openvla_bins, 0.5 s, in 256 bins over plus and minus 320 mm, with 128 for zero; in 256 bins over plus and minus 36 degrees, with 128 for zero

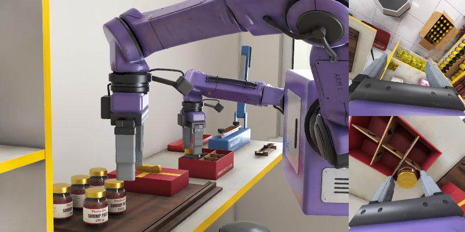R 57 105 1861, -1 99 14, 39 14 -91, 66. L -72 81 955, -1 99 14, -7 14 -99, 94. Base. Camera 1290, 1 -99 -14

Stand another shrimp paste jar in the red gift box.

127 118 126 128 128 128 185 128 128 128 128 128 128 255 128 128 128
